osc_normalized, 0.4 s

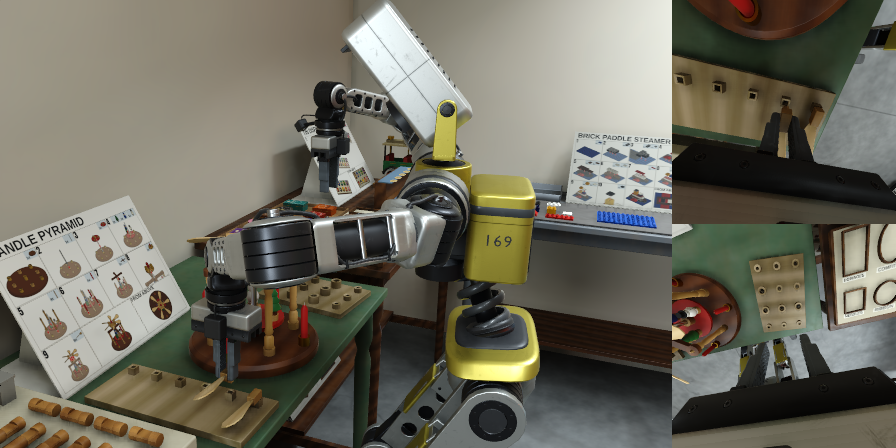R 313 -257 291, 0 0 -100, -18 -98 0, 44. L 375 256 75, 1 4 -100, -98 18 0, 13. Base. Camera -2 1178 642, 19 -94 -29, -98 -21 2

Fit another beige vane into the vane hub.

[0.000, 0.000, 0.000, 0.000, 0.000, 0.000, 0.20, 0.112, -0.059, 0.220, -0.002, -0.001, -0.162, 1.00, 0.000, 0.000, 0.000]
